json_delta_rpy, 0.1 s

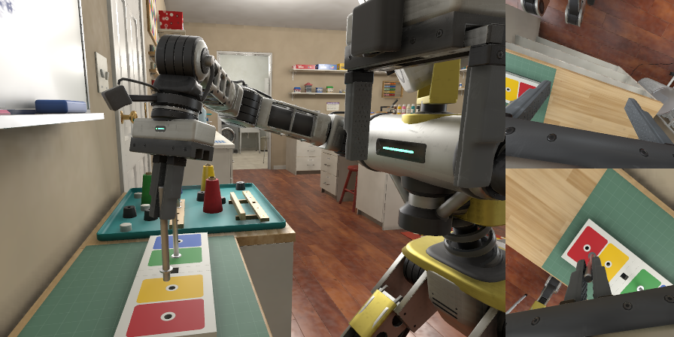R 523 25 172, 18 16 -97, 67 -74 1, 9. L 340 253 269, 0 0 -100, 0 100 0, 110. Base. Camera 535 459 304, -30 -94 -18, -95 31 0

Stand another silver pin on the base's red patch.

{"right": {"position": {"x": 0.6, "y": 3.4, "z": -11.7}, "grip": 0.00}}
